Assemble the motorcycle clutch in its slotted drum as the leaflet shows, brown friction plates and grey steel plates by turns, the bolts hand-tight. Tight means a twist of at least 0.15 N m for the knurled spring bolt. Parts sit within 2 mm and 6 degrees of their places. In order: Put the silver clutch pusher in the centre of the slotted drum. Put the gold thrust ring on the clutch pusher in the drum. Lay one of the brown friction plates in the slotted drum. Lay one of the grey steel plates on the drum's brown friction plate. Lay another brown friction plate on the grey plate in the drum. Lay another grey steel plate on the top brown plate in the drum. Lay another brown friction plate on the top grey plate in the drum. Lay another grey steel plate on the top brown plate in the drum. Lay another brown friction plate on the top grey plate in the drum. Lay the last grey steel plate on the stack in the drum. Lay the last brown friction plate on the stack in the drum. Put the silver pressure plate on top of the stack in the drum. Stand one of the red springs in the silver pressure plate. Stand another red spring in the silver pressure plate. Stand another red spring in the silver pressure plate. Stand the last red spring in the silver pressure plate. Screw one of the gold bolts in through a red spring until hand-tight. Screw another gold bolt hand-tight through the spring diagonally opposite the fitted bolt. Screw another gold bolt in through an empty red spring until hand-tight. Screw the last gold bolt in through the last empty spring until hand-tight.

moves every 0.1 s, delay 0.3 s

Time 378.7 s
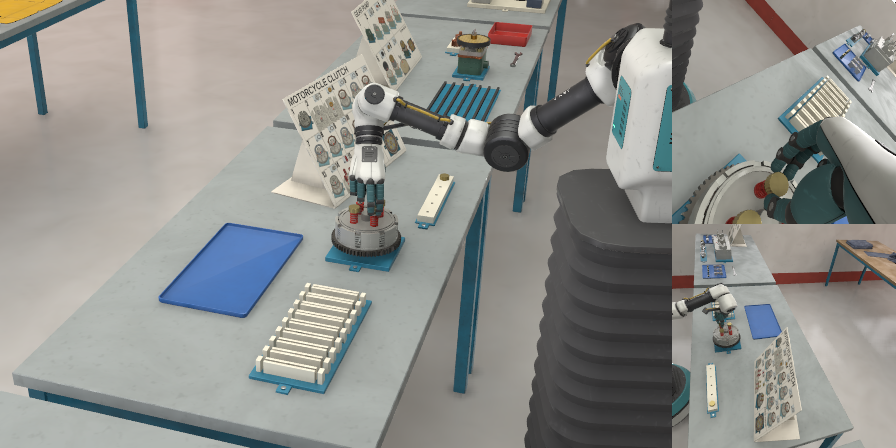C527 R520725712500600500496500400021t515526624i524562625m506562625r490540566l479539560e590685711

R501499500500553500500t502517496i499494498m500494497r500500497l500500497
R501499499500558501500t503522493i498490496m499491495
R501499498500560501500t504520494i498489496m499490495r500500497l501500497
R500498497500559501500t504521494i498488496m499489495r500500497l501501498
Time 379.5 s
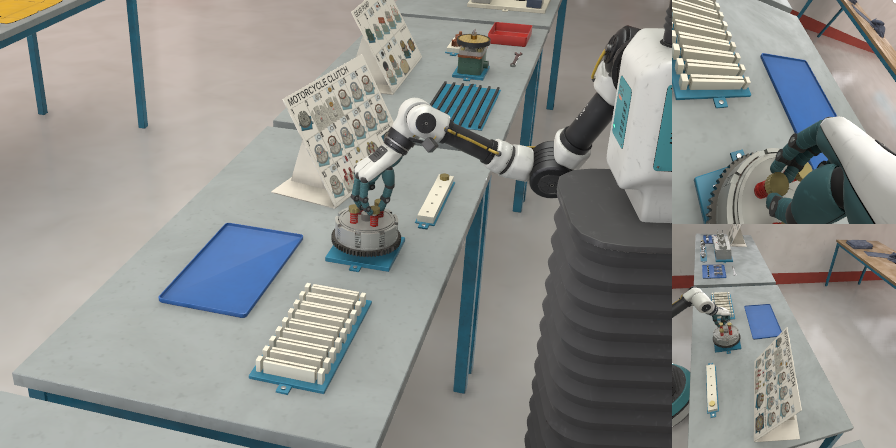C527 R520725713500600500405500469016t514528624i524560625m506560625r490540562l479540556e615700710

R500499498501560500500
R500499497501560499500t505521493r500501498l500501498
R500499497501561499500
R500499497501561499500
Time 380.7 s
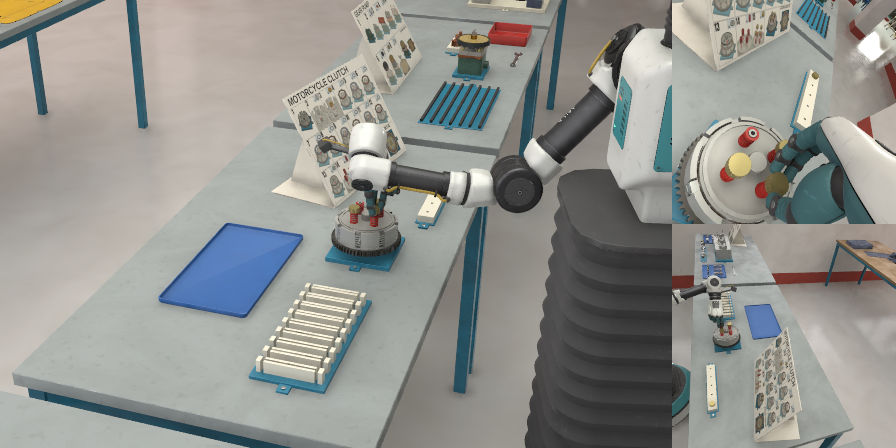C527 R520725713500600500539500592016t514529624i524560625m506560625r490542556l478542551e589691674

R499498498499495500500t502507498i499496498m500496498
R499498498500487500500t500499500i500501500m500501500r500499500
R499499498500478499500t500497500i500503500m500503500r500499500
R499499498500461499500t500496500i500504500m500504500
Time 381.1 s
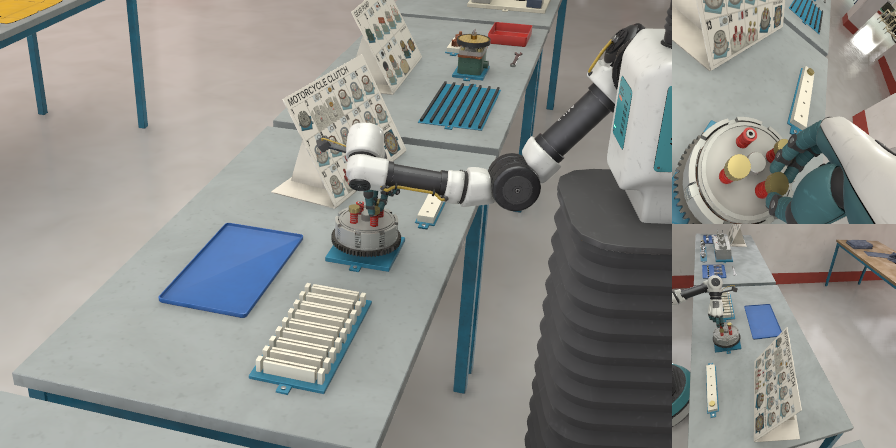C527 R520725713500600500540500592016t515529624i524561626m505560625r490543556l478542551e587691674

R499499498500447500500
R501498498500440500500t500499500
R502497498500439500500t500501500m500501500
R502498498501438500500
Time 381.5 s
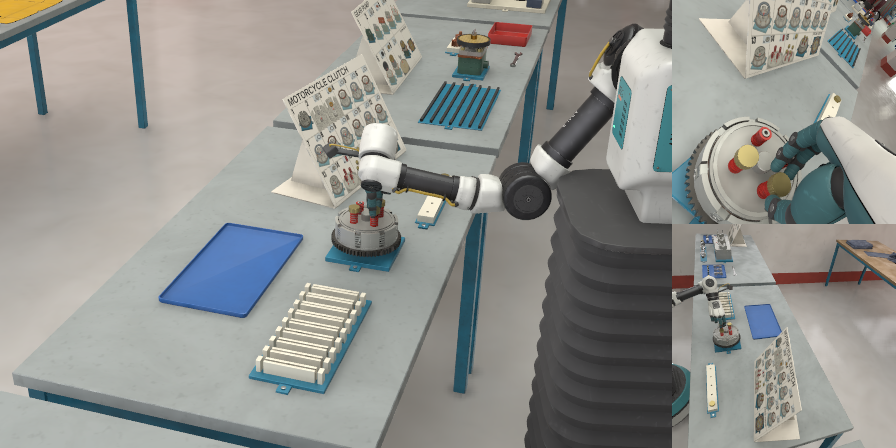C527 R519725713500600500502500600024t514525624i524564625m505564625r490542556l478542551e593695673

R501499499500439501500i500502500m500502500r500499502l500499501
R501499499500439501500m501502500r500497503l500500503
R500498498500440500500r500499506l500499503
R501498498500441500500l501498506
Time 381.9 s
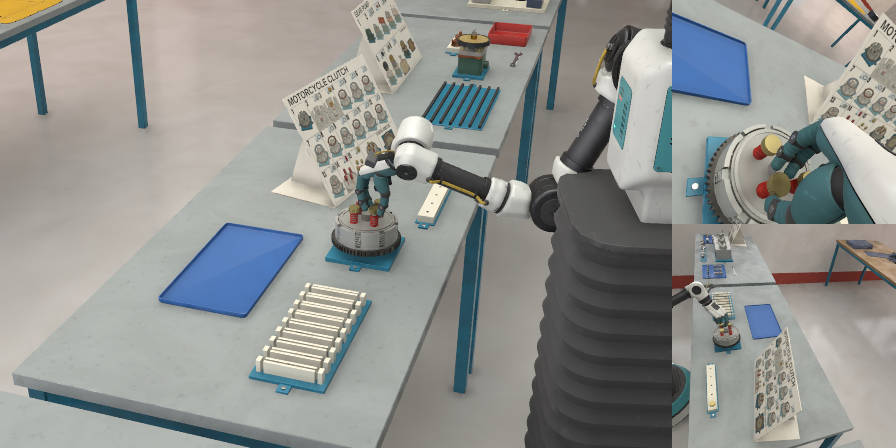C527 R520725713501600500428500569025t514526624i524565625m505566625r490542556l478542551e609704677

R501498498499442500500r500500504
R501499499499442499500t500501500r500500502
R501498499499440499500r500500502l500500502
R501498499499439499500r500500502
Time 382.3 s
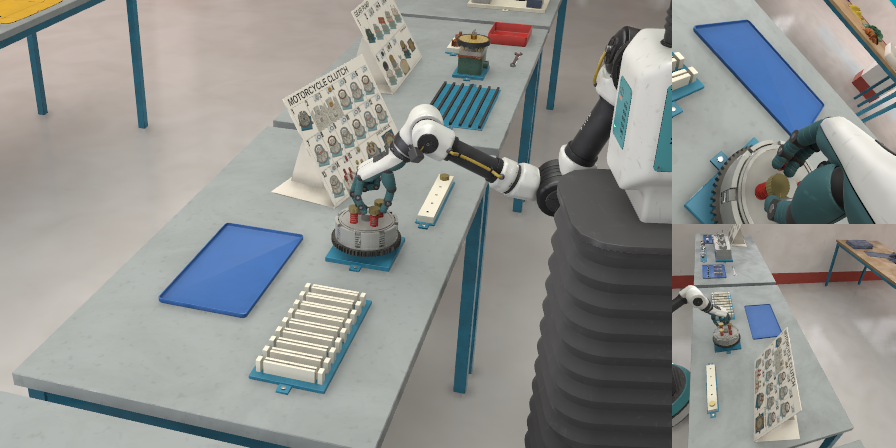C527 R520725713500600502400500496026t514526624i524567625m506567625r490540562l478540556e616704696

R501498500498438499500r500500502
R501498500498438499500
R501497500499439499500
R501496498499455499500
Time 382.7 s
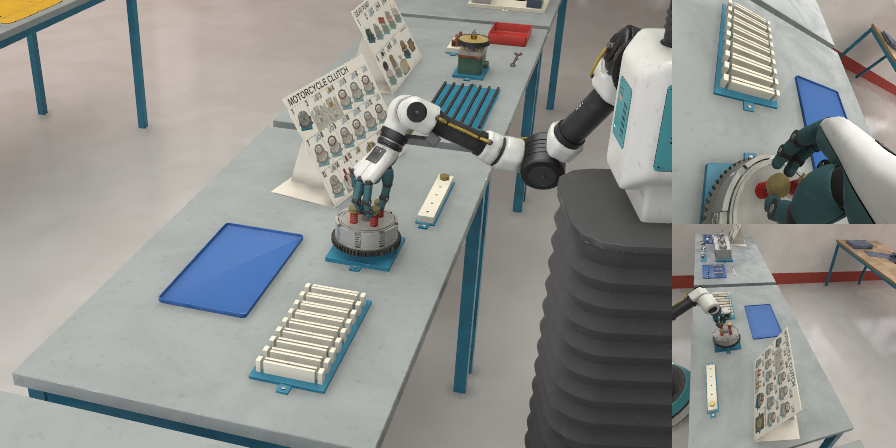C527 R520725712500600502434501425026t515526624i524567625m506567625r490540565l478539559e611696713

R502496498499476499500
hold
hold
Rt501501500
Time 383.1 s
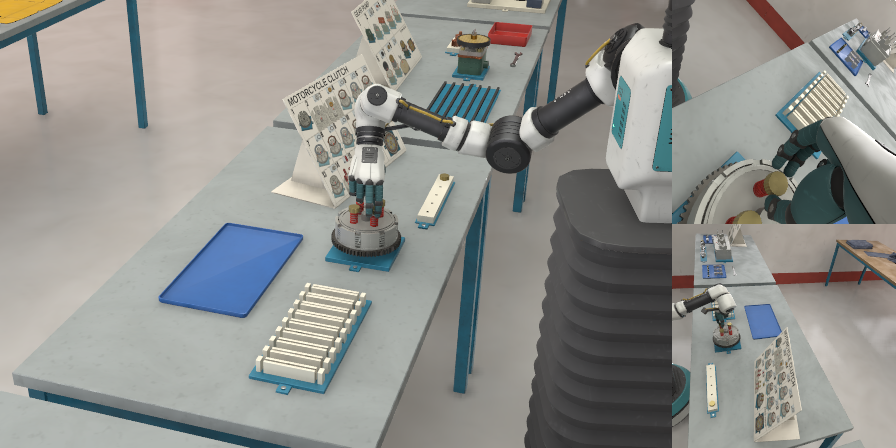C527 R519725712499600500497500400026t515526624i524567625m506567625r490540565l478539559e592686711

hold
Rt501502500i500497500m500497500r500500501
R500498498500501500500t500505500i500495500m500495500
R501498499500502500500t500500501i500495500m500495500
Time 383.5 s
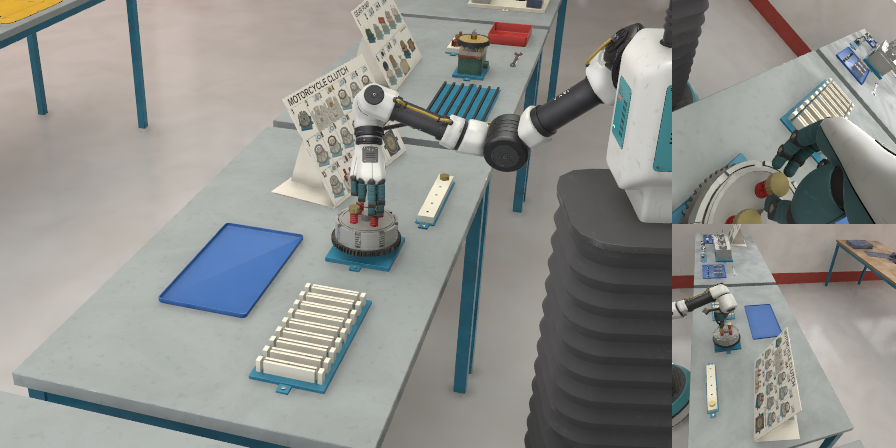C527 R520725713500600500500500400026t515526624i524567625m506567625r490540565l478539559e590685711

R501498499500504500500t500499500i500494500m500495500
R501498499500506500500i500494500m500495500
R501498499500513500500i499496500m500494500
R501499499500523500500t501509499i499497499m500498499r500500499
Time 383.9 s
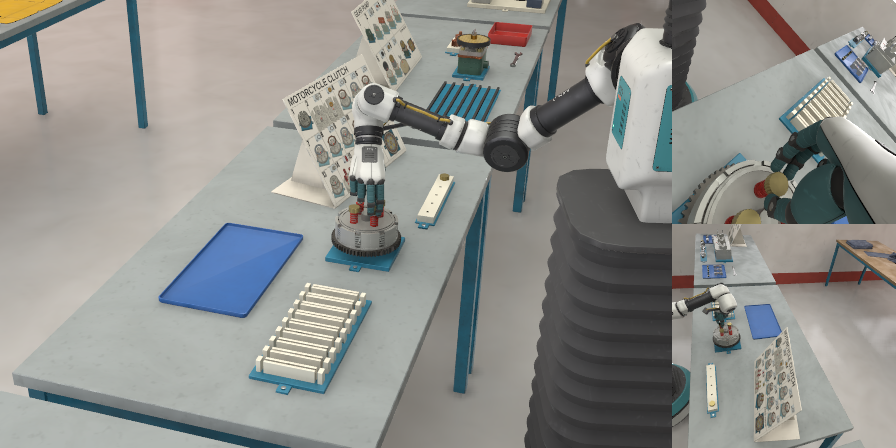C527 R520725713500600500498500400021t515527625i524563626m506563626r490540566l478539559e590685711

R501499500500537500500t501517496i498494497m500495496r500500497l501500498
R501499500501549500500t502524493i498491496m500492495
R500499499501557501500t502523493i498489496m500490495r500500497l501501497
R500499498500560501500t503521493m499489495r500500497
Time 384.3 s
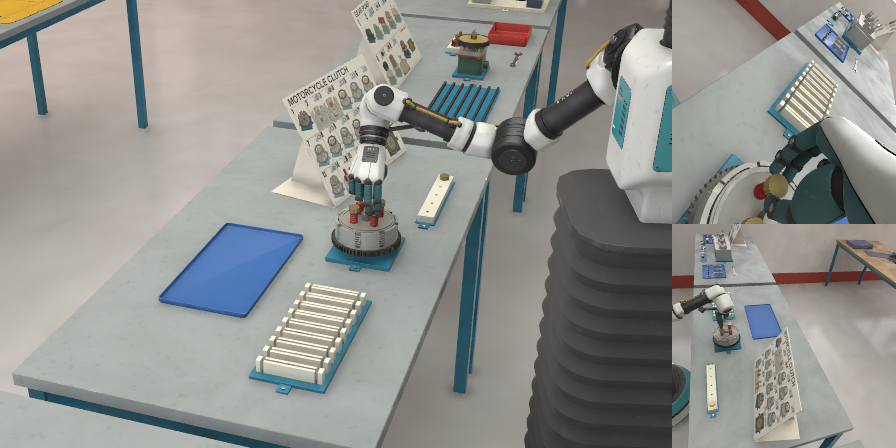C527 R520725712501600500476500403019t515526625i524560626m506560626r490540566l478539559e595687713

R500498498500560501500r500500497l500500498
R500498498500559501500r500500497l500500498
R499499498501558501500r500500497l500500498
R499498498501558500500
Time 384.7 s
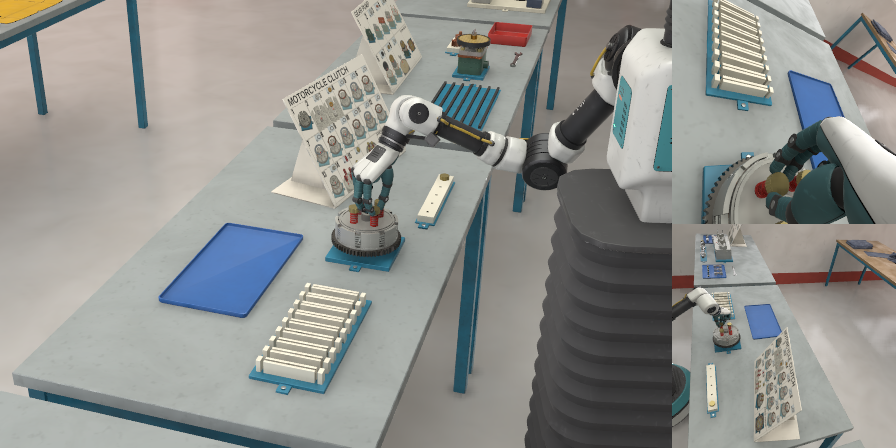C527 R520725713501600500415501447016t514529624i524560625m506561625r490540562l479540556e612697713

R500498498501558500500r500501497l500501498
R500499498501559500500
R500499498501560500500
R500499498501560499500r500501499l500501498
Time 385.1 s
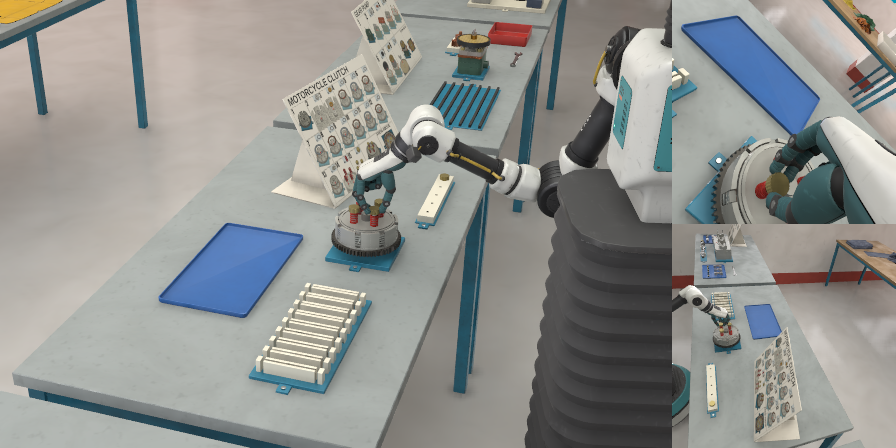C527 R520725713500600499402500522016t514529624i524560625m505561625r490540559l479540554e616705696

R500499498500560499500
R500499498500560499500
R500498498500561499500r499501499
R500498498501561499500
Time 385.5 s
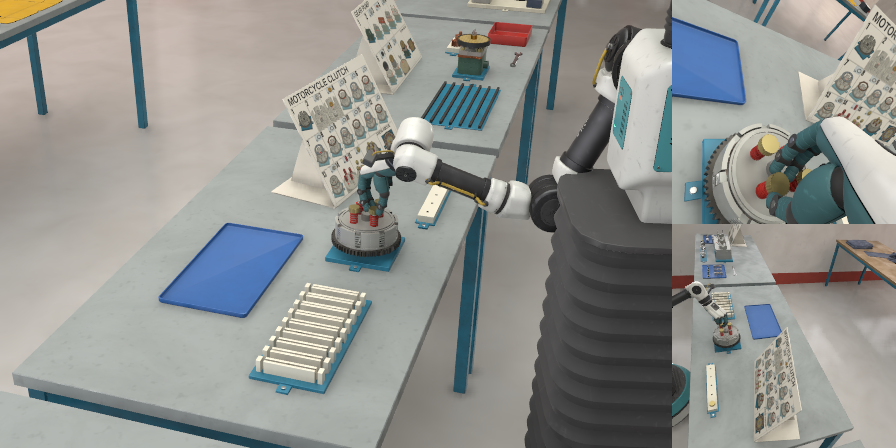C527 R520725713500600500449500586016t514529624i524560625m505561625r490541557l478542551e608703677

R501498498501549499500
R501498498500527499500
hold
hold
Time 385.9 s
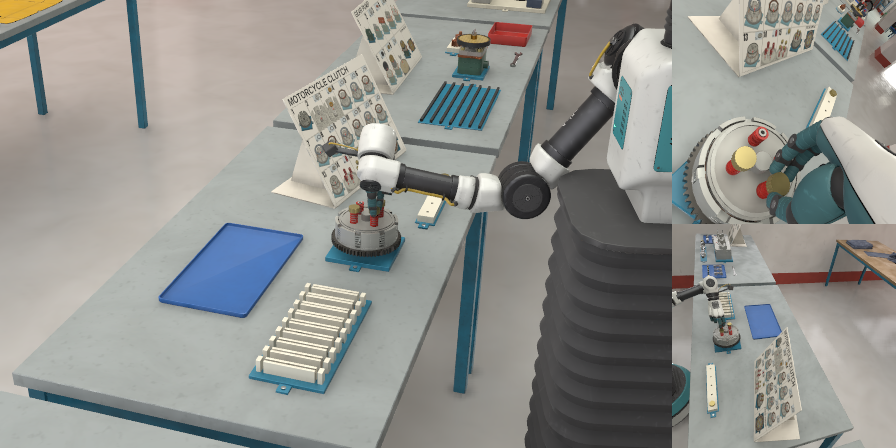C527 R520725713499600500527500596016t514529624i524560625m505561625r490542556l478542551e593694673

hold
R500498498500498499500t502510497i499494498m500494498
R500498498500495499500t499500500i500499500m500499500
R500498497500488500500t500498500i500502500m500502500
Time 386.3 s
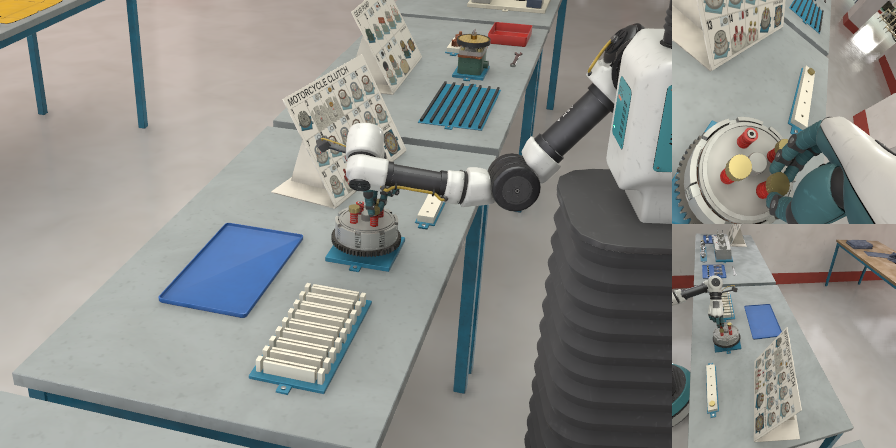C527 R520725713499600500540500592016t514529624i524560625m505561625r490542556l478542551e588691674

R500498497500478500500t500496500i500504500m500504500
R500499498500462500500
R501499498500448500500t500498500i500502500
R501499499500440500500t500501500m500501499
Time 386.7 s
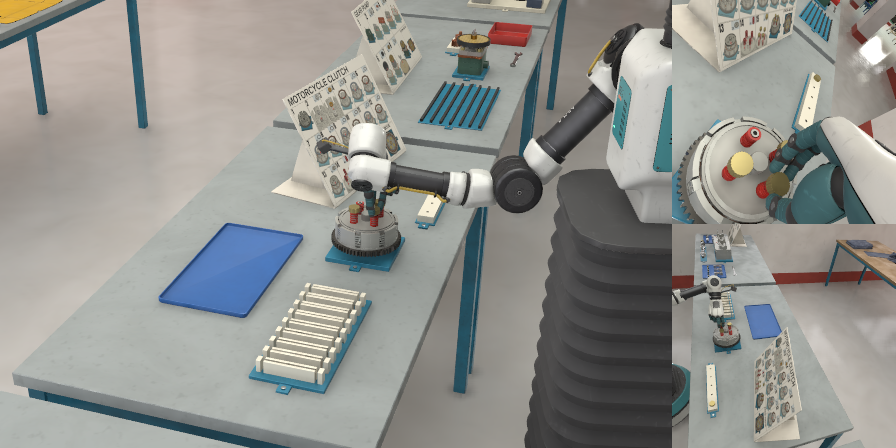C527 R520725713500600500530500595020t514528624i525562626m505563626r490542556l478542551e589691674

R501498499500438500500t500501500
R501498499500439500500
R501498499500439501500i499503500r500500503l500498504
R501498499500440501500t501500500m501501500r500499504l500499503
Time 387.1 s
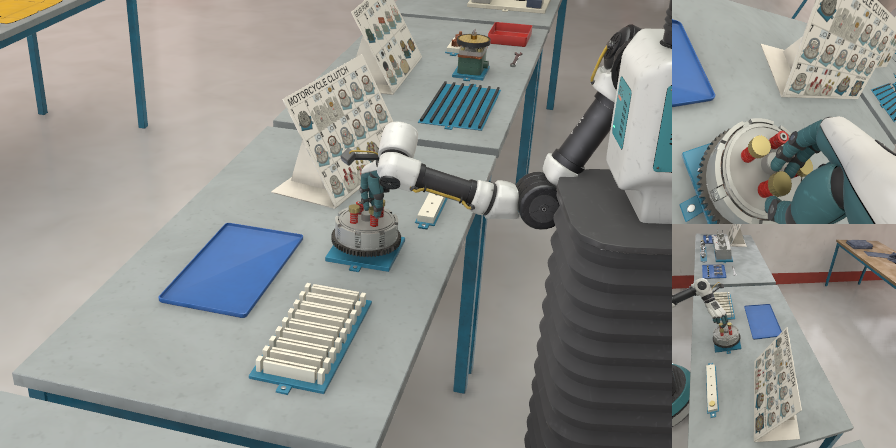C527 R519725713501600500462500592025t514526624i525564626m505566625r490542556l478542551e602700673

R501498499500440501500r500498508l501498506
R501499499500441500500l501500503
R501499499499441500500l500500503
R501499499499440499500t500501500r500500502l500500502
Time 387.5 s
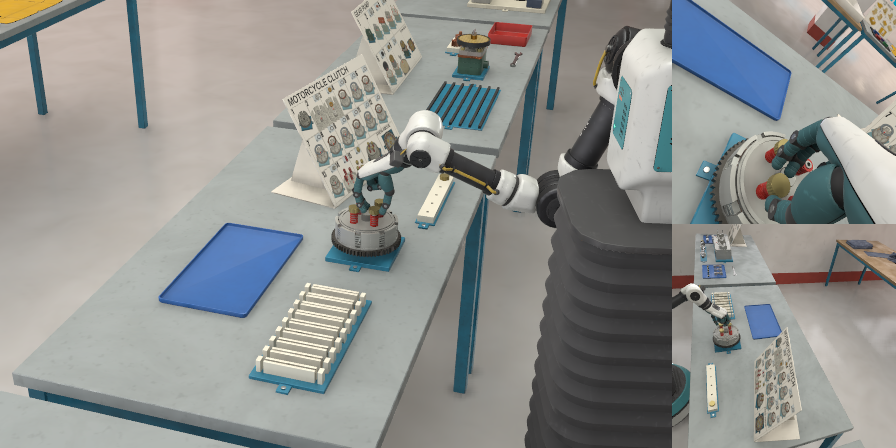C527 R519725713500600501406500535026t514526624i524567626m506567625r490541559l478541554e614705685

R501498499499439499500
R501498499499439499500
R501498500499438499500
R501497500499438499500l501499501
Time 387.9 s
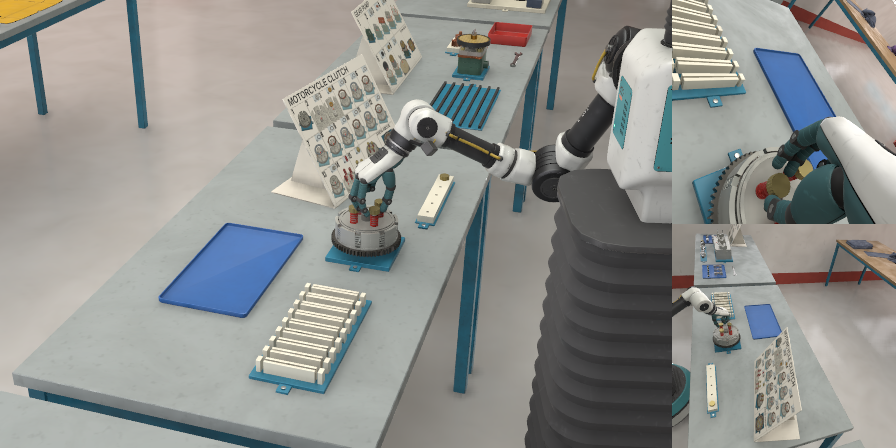C527 R520725712500600502410501457026t515526624i524567626m506567625r490540565l478540558e616701707

R501497500498439499500
R501497499498457499500
R502496498499479499500
R503497499
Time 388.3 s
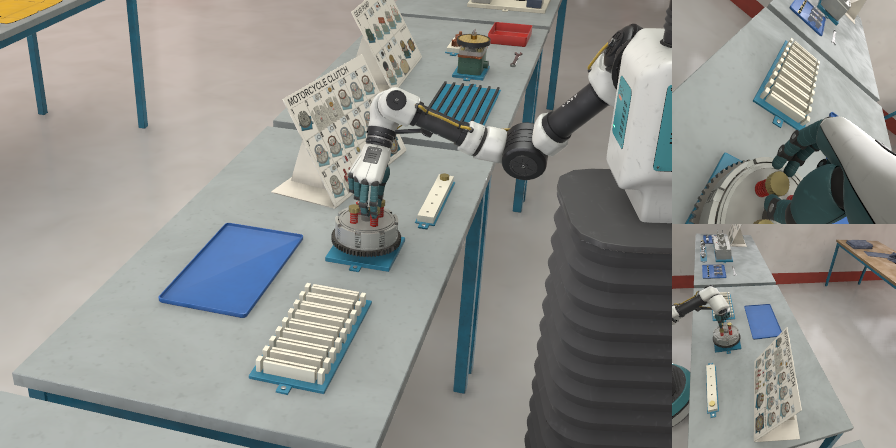C527 R520726713499600502471501404026t515526624i524567626m506567625r490540565l479539559e601691714

hold
hold
hold
R500498499500501500500t500504500i500495500m500498501r500500501l500500501
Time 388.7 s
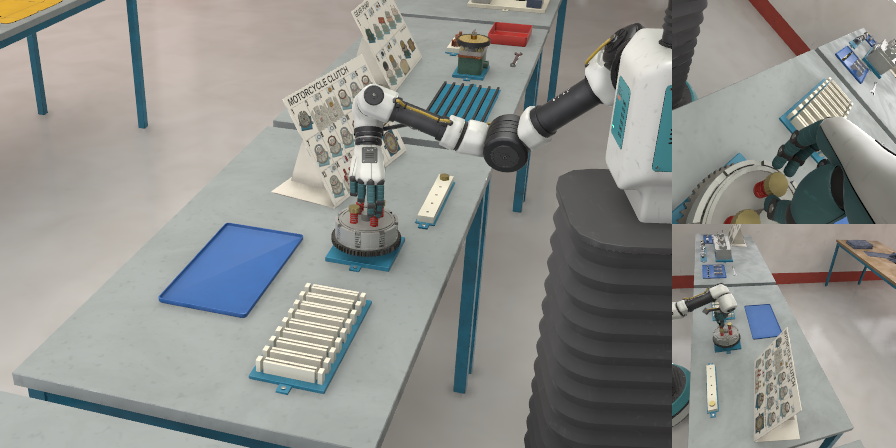C527 R520725713500600500499500400026t515526624i524567626m506567625r490540565l479539559e591685711

R501498499500502500500t500505500i500494500m500496501
R501498499500504500500t500499500i500494500m500496500
R501498498500508500500t500499500i500494500m500494500
R501498498500516500500i500499500m500494500
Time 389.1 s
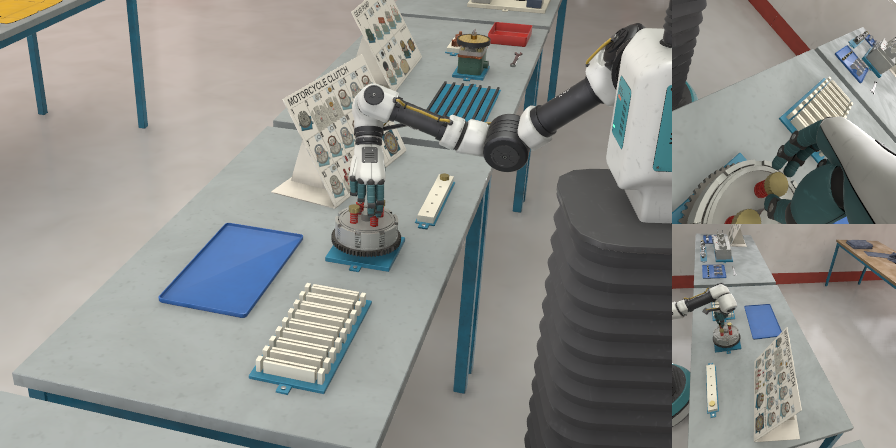C527 R520725713500600500499500400024t515527624i524565626m506566625r490540566l479539559e590685711

R501499499500526500500
R501499499500541500500t501505499i499496499m500498499
R501499500500552500500t501514496i499491497m500496497r500501498l500500498
R501499499500559501500t502521494i498487496m499492495r500500497l501500497
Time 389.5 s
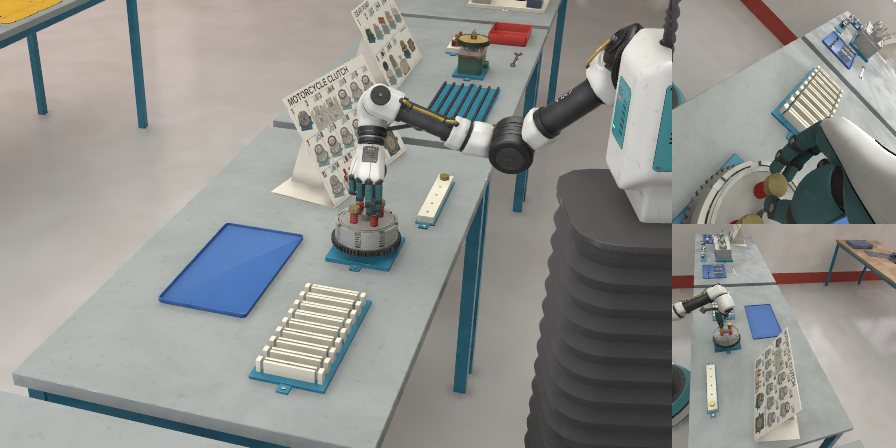C527 R520725712500600500483500401020t515526625i524561626m506561626r490540566l479539560e593687712

R501498499500560501500t503523493i498487496m499490495
R501498498500559501500m499489495r500500497l501501497
R500498498501559500500t505521494r500500497
R500498498501558500500i497488495l501500498
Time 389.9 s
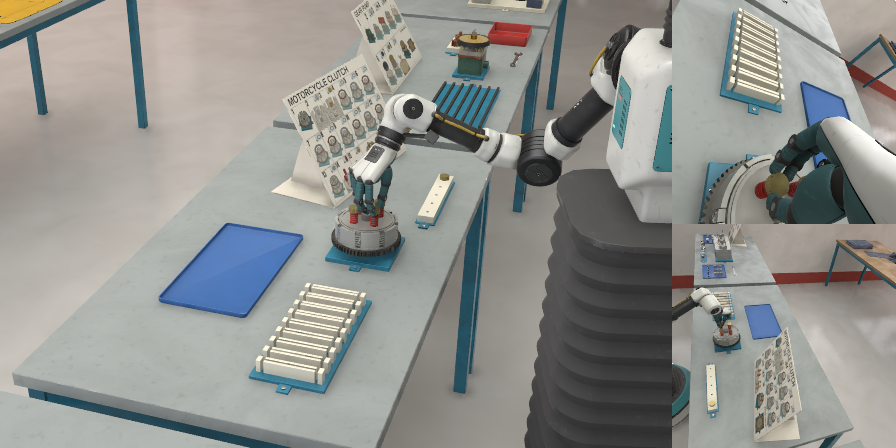C527 R520725713501600500424500435017t513528624i524559626m506561625r490540564l479539558e609695715

R500498498501558500500t506521493r500500497l500500498
R501498498501559500500
R501498498501560500500t507521493r500501497l500500498
R501498498501561500500
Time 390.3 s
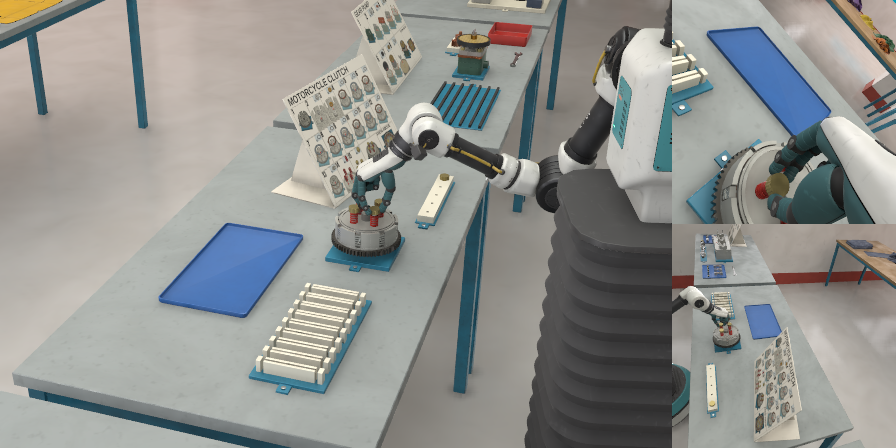C527 R520725713500600499400500508016t512529624i524559626m506560625r490540561l479540555e617704700

R500498498501560499500i498487495r500501498l500501498
R500498498501561499500
R500498498501561499500
R500498498501561500500r500501499l500501499
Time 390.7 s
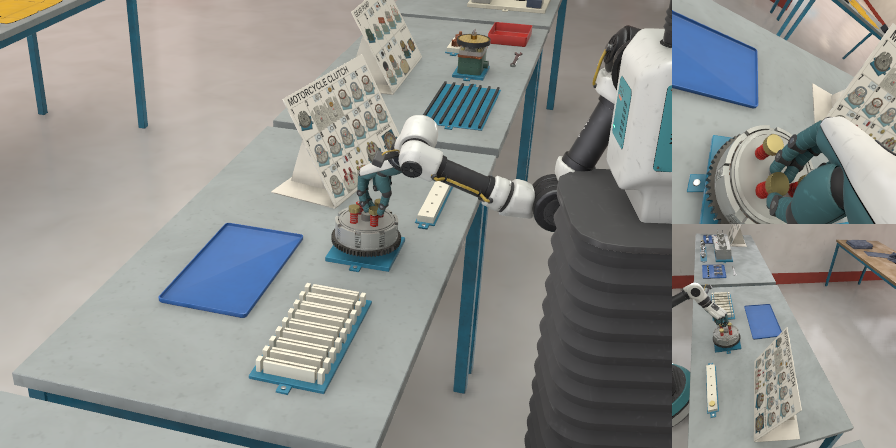C527 R520725713499600499437500577016t514529624i524560626m505560625r490541558l479540553e611704679

R500498497500559500500
R500498498500542499500
R500497498500521499500i497486495r500501499
hold
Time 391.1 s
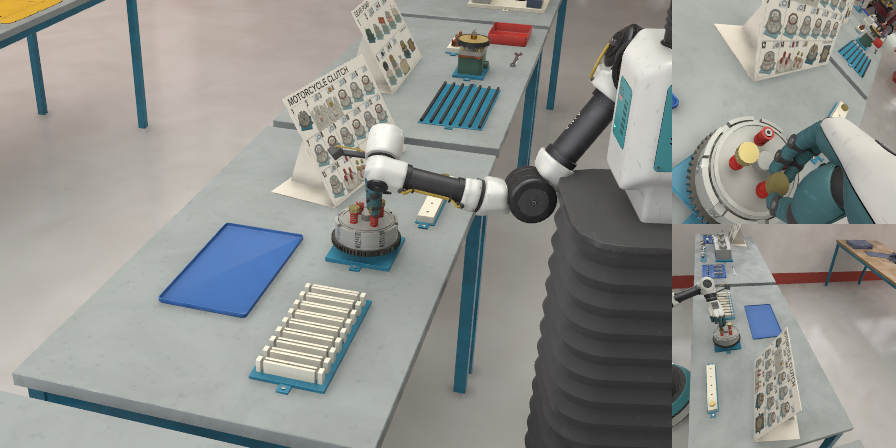C527 R520725713499600500513500599016t514529624i525560626m505560625r490541557l478541551e596697673

hold
R500498498500498500500t505517495i497488496m500491496
R499498498500495500500t502507499i498495499m500496499
R499498498500487499500t500499500i500501500m500501500
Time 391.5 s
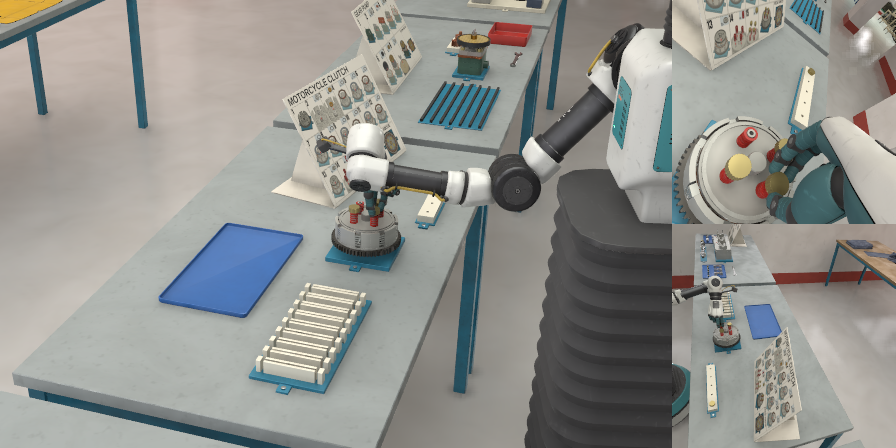C527 R520725713500600500540500592016t514529624i525560626m505560625r490542556l478542551e588691674

R499498498500478499500t500497500i500503500m500503500
R499498497499462500500t500496500i500504500m500504500
R500499497499448500500
R501498498500440500500t500499500i500502500
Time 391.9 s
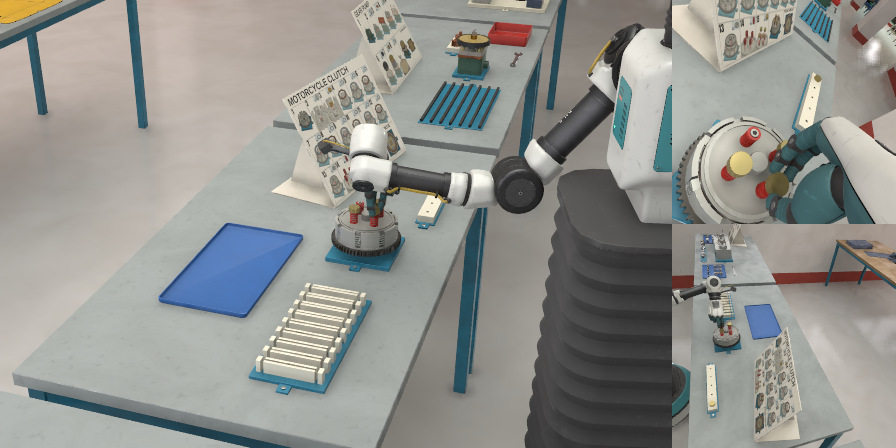C527 R520725713500600500530500595019t514528624i525561626m505562625r490542556l478542551e589692674

R502498499501439500500t500501499m500500499
R501498499501438501500
R501498499500438501500t500501500
R500498499500440500500i500503499m500502500r500499504l500499503
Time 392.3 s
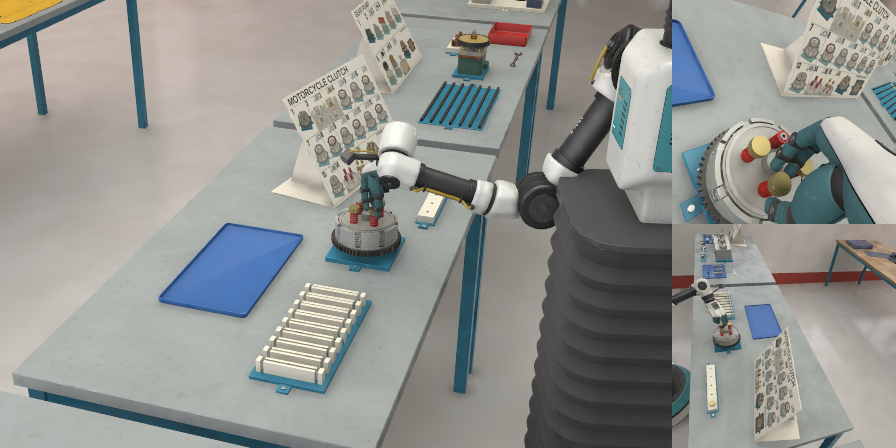C527 R519725713501600499462501593025t514525624i525564626m505565626r490542556l478542551e602700673

R500498499500441500500t501501501
R501499498500441500500i499502500m501501501r500497504l501498506
R501498498499441500500r500499505
R502499498499441500500l501499504
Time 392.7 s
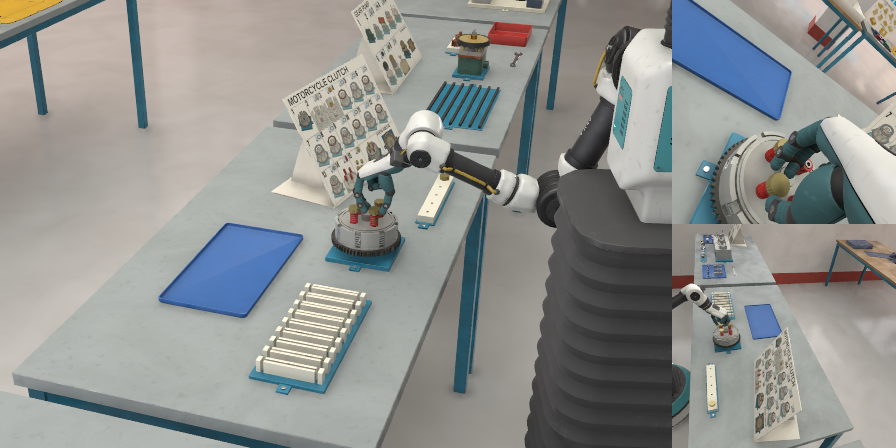C527 R519725713501600501406500535025t514526624i525566625m505566625r490542558l478541552e614705686

R501499500499440499500
R501499500499439499500
R500497500499438499500r500500501
R501497500498439499500
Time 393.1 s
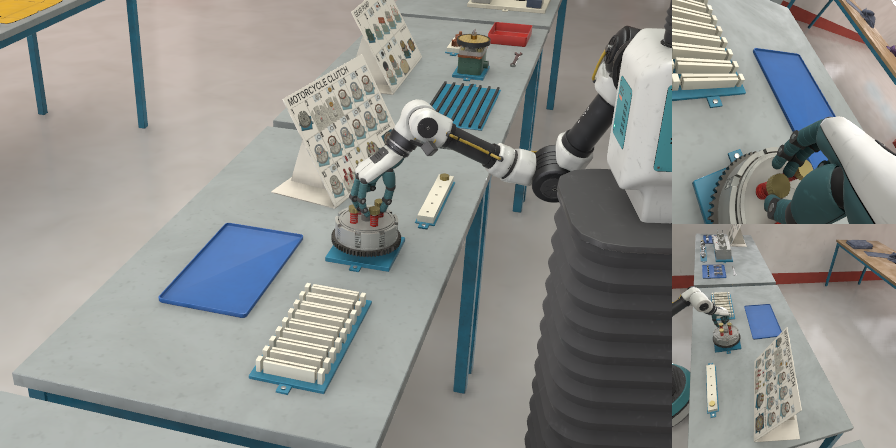C527 R520725712500600502410500457026t515526625i524567626m506567626r490540563l479539558e616701707

R501497500499439499500
R502497499499456499500
R502496498499479499500r500500501
hold
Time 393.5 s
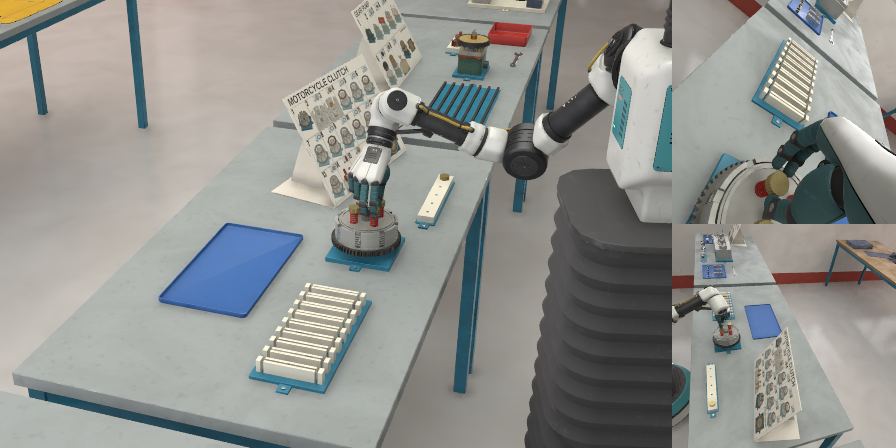C527 R520726713499600501470501405025t515526625i524567626m506567626r490540564l479539558e601691714

hold
hold
hold
R500499498t500504500i500495500m500495500r500500501l500500501
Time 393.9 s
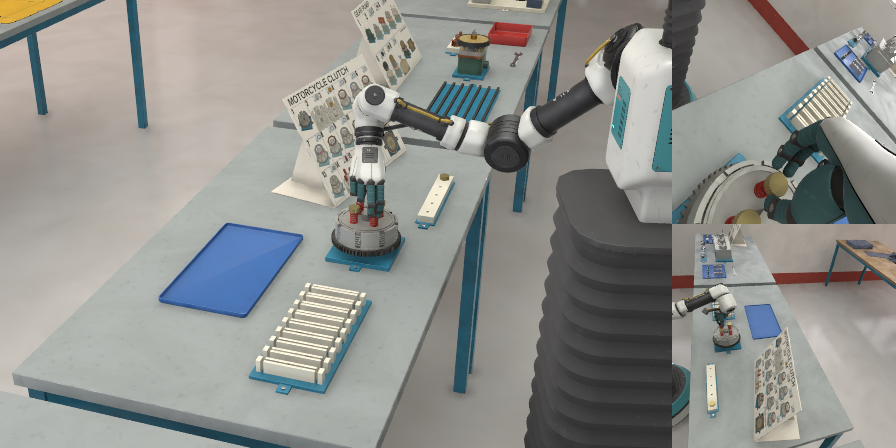C527 R520725713499600500498500400026t515526625i524567626m506567626r490540565l479539558e591685711

R500499498500502500500t500506500i500494500m500494500
R501499499500504500500t500501500i500493500m500494500l500500501
R501498499500508500500i500493499m500494499
R501498498500516500500t500507499i499497499m500497499
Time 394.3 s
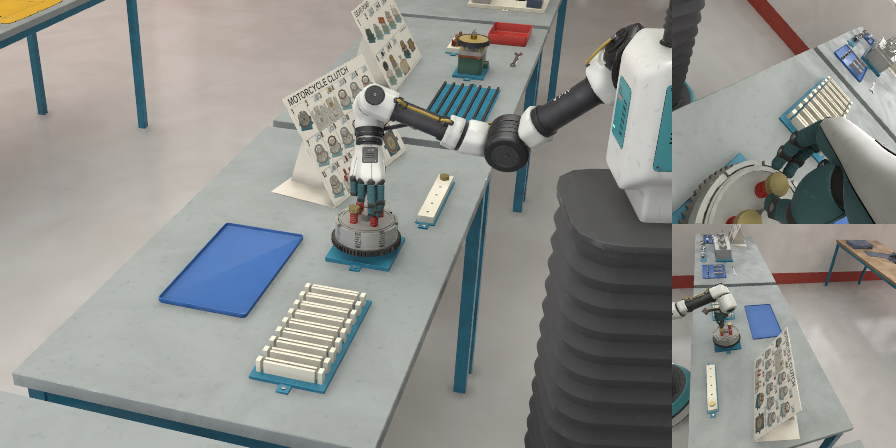C527 R520725713500600500498500400023t515527625i524565626m506564626r490540566l479539559e591685711

R501499499500526500500t502516496i499495498m500494497r500500498l500500498
R501499499500541500500t503524493i498492497m499492496r500500497
R501499499500552500500t503520494i499493497m499493496l501500497
R501499498500558501500t503521494i498491497m499491496r500500497
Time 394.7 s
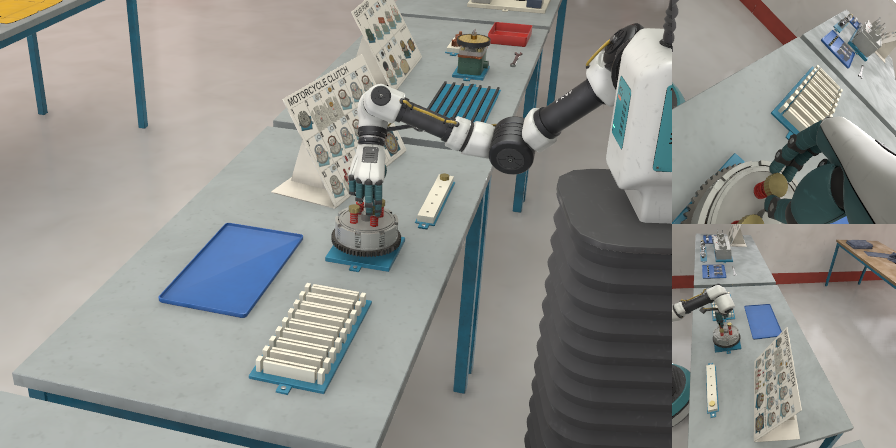C527 R520725712500600500482500402019t514527625i524560626m507561626r490540566l479539559e594687712

R500499498500559501500t504522493i498490497m500490496r500500497l501501498
R500498497500559501500t504523492i498489496m500489495l501501498
R499499497500558500500r500500497l500500498
R499499497501557500500l500500498
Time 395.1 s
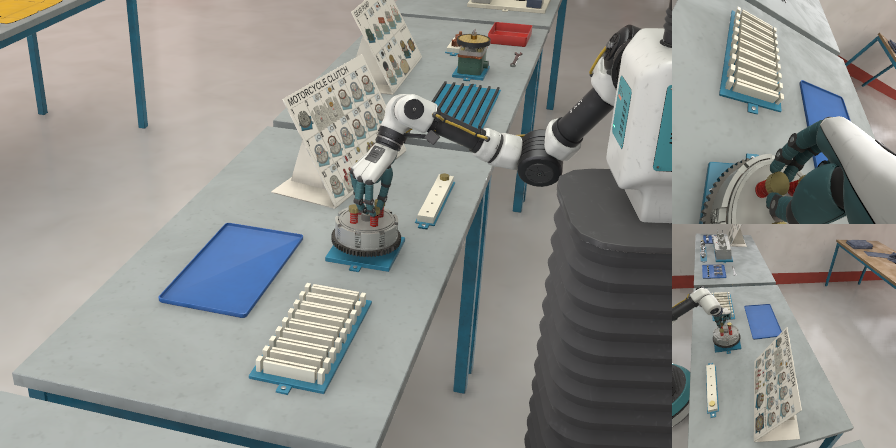C527 R520725713500600500423500436017t514529625i524561625m506561625r491540562l479539556e610695715

R500498498501557500500t505523492r499500497l500500498
R500498498501558500500
R500499498501559500500t506523492r500501498l500501498
R500499498501560499500
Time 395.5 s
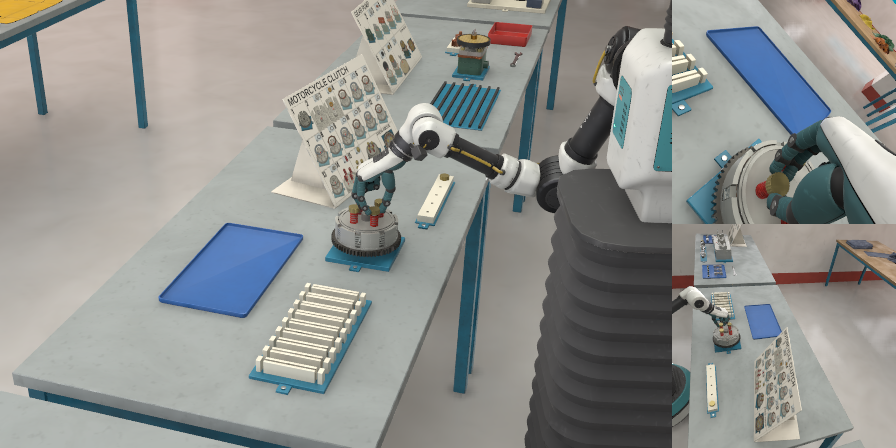C527 R520725713500600499400500508016t513529624i524560625m507561625r491540559l479540554e617704700

R500498498501561499500
R499498498501561499500r499501499l500501499
R499499498501560499500
R500498498500560499500
